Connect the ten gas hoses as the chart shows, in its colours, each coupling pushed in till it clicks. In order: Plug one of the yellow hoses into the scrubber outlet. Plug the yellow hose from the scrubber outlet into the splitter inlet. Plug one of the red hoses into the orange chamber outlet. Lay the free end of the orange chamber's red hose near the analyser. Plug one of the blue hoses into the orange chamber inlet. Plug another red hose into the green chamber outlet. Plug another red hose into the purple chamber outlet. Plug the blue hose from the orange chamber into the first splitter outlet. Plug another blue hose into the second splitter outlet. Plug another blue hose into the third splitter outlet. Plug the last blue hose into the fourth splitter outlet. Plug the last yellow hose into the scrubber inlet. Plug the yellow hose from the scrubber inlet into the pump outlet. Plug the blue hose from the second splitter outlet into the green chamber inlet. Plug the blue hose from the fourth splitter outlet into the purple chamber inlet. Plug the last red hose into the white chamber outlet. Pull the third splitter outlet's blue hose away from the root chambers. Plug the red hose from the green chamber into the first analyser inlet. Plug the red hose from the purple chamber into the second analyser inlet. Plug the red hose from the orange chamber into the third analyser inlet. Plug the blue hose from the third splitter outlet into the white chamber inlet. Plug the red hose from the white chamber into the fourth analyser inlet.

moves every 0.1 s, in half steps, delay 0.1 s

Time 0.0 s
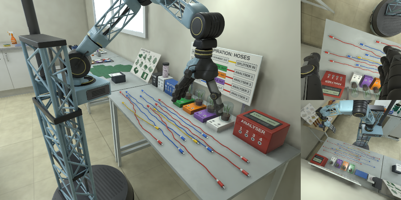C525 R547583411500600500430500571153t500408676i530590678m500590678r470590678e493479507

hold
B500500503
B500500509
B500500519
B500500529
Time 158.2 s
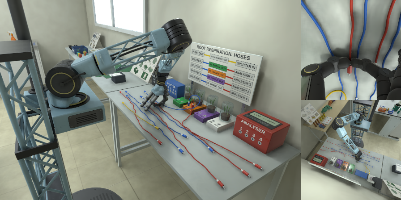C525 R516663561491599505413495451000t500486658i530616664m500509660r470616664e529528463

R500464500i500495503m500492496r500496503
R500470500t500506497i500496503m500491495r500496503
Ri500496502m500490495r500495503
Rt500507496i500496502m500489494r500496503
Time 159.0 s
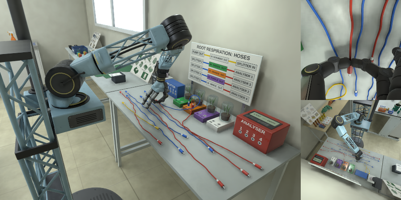C525 R516658561492600505413495451000t500487658i530607670m500509660r470606670e528524462

R508484501485478472500i500496502m500485491r500497502
R509476504479470461500
R511474505475466455500t500510494i500496502m500484490r500496502
R514472503473464455500
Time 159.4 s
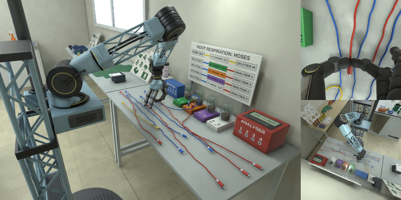C525 R519654561516598493425507434000t500487658i530603672m500509660r470603672e519514477

R514470502473462455500t500511493i500496502m500483489r500496502
R517470500474462453500e442468580
R517468500475464451500t500512493i500496502m500481488r500496502
R517468500475464451500
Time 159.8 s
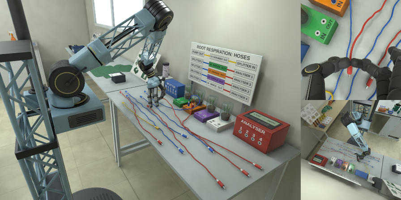C525 R523648561550585485449514415000t500487658i530599674m500509660r470599674e507506493

R517468500475464449500i500496502r500496502
R520468499477464450500
R522466500477464450500
R525464497480464449500
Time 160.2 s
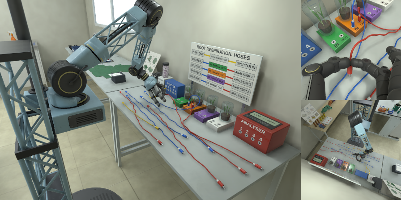C525 R528641561579561489479511403000t500487658i530595676m500509660r470595676e496504506

R525464497482464448500
R527464496482464448500
R530464495485464446500
R536464495489464446500
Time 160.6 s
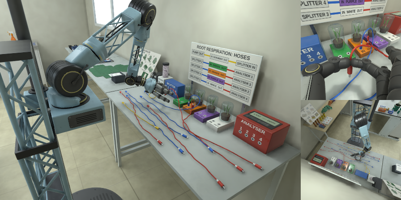C525 R535632560596528507507501400000t500487658i530595676m500509661r470595676e489506515

R546472499492468451500
R555494503495478465500
R559516509499488480500
R556534510
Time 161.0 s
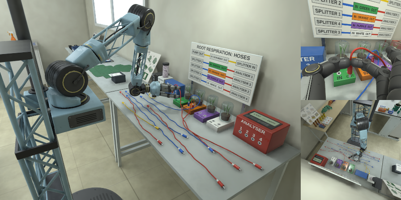C525 R545630561597505523523493403000t500487658i530595676m500509661r470595676e490514520

R552544510
R552546510
R551540512
R547528511
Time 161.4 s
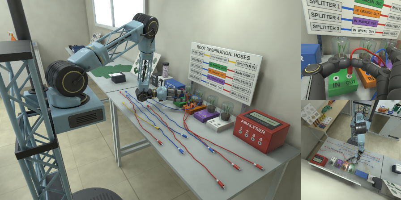C525 R557639564597503523523494403000t500487658i530595676m500509661r470595676e495524521

R537520509
R522510505
hold
hold
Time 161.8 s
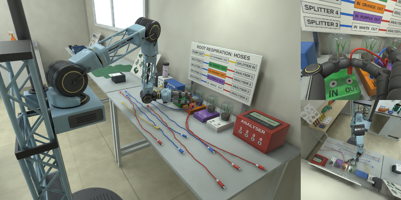C525 R562642565597503523523493403000t500487658i530595676m500509661r470595676e497527521

hold
R500500500
R498504499
R496506498
R496510498
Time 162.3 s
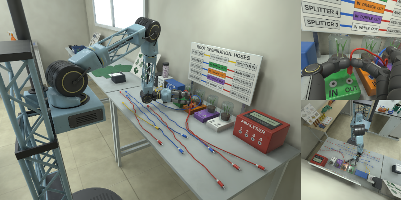C525 R562642565597504523523493403000t500487658i530595676m500509661r470595676e497527521

R496510498
R498510499
R500508500
R503508499
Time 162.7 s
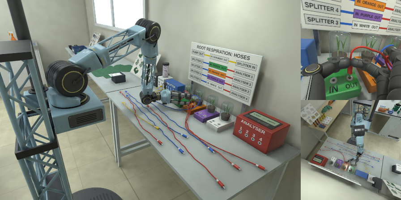C525 R561644565597504523524494403000t500487658i530595676m500509661r470595676e497529522

R504508500
R506508500
R506506500
R506504500
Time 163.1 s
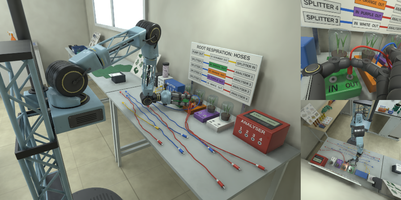C525 R562646565597504523524494403000t500487658i530595676m500509661r470595676e498531522

R504504500
R504504500
R504504500
R504504500
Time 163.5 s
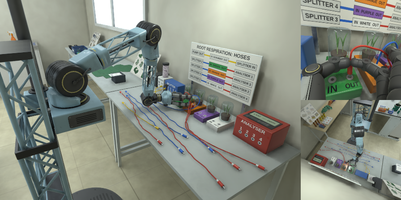C525 R563647565597504523524494403000t500487658i530595676m500509661r470595676e498532522

R500500500
R498498499
hold
hold
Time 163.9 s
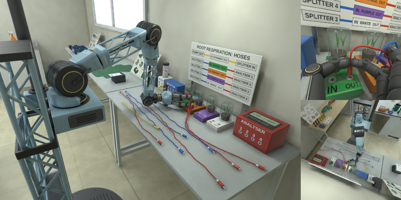C525 R563647565597504523524494403000t500487658i530595676m500509661r470595676e498532522

hold
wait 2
R503504499
R504506500
R506506500
